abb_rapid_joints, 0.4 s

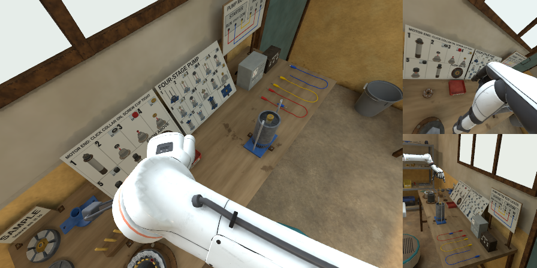R joints -15 -4 95 -54 79 37, 593 50 319, 1 0 -100, 79 -61 1, 97, tips 21 -15 175, 21 144 178, 9 62 106, -14 57 94, -31 56 85. Torso joints 403. Base. Camera 383 106 802, 40 -35 -84, -75 -66 -8
MoveAbsJ [-15.3,-3.8,95.0,-54.1,79.5,37.1], vmax, fine, tool0;
g_MoveTo 96.9;
Set_thumb [21.1,-15.4,175.1];
Set_index [21.4,143.7,177.7];
Set_middle [8.8,61.9,105.6];
Set_ring [-14.1,56.9,93.8];
Set_little [-30.5,55.5,85.0];
Set_torso [402.8];
Set_base [0.0,0.0,0.0];

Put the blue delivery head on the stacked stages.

MoveAbsJ [-15.1,-3.9,95.1,-53.9,79.3,37.0], vmax, fine, tool0;
g_MoveTo 97.1;
Set_thumb [21.1,-15.6,175.0];
Set_index [21.3,148.3,176.0];
Set_middle [9.2,61.5,105.5];
Set_ring [-14.1,57.0,93.5];
Set_little [-29.8,55.5,84.8];
Set_base [12.4,60.6,0.0];
